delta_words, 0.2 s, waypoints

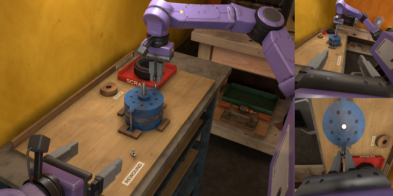R 38 545 879, 0 100 0, -94 0 35, 13. L -98 461 436, 44 28 85, 89 -3 -45, 94. Camera 682, 1 58 81, 100 -2 0

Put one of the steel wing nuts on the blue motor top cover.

R down 9 cw 8 close 13 L right 0
